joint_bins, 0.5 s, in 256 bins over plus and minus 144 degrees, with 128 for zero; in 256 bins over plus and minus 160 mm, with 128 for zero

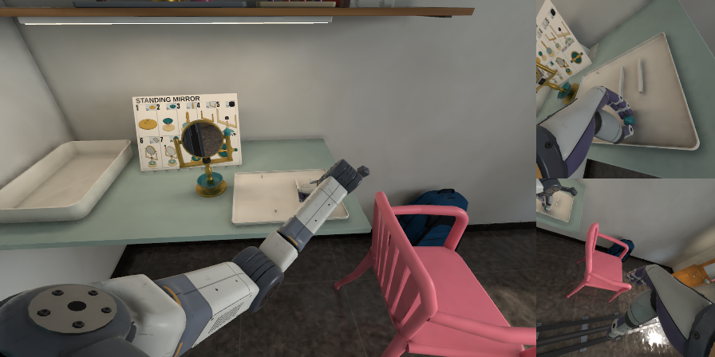R joints 80 72 -43 132 85 -95 46, 419 -269 304, 0 0 -100, 99 17 0, 96, tips 15 -12 123, 21 106 124, 4 106 125, -13 107 122, -28 104 102. L joints 45 3 -11 68 -25 -99 65, 684 273 21, 0 0 -100, -43 -90 0, 15, tips 15 -32 124, 24 -61 125, 6 -62 125, -9 -40 59, -21 -40 53. Torso joints 641. Base. Head 36 36. Camera 121 51 569, 65 47 -59, 59 -81 0

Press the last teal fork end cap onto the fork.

128 128 128 128 128 128 128 255 128 128 128 128 128 128 128 128 128 128 128 128 128 128 128 131 130 128 133 130 122 124 1 128 127 128 128 130 128 128 129 128 127 127 126 128 127 126 128 128 128 128 128 128
